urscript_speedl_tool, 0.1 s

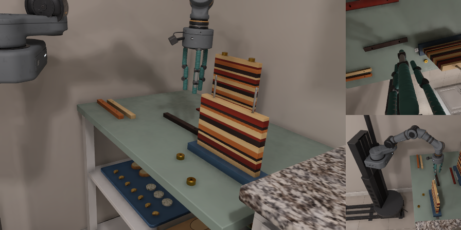R 86 265 1034, -1 100 -1, 91 1 -42, 44. Base. Camera 442, 2 34 94, 100 -5 0

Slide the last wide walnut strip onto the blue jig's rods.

speedl(in_tool([0.101, -0.107, 0.168, 0.00, 0.00, 0.00]), a=5)
rq_move(166)
set_base([0.000, 0.000, 0.00])
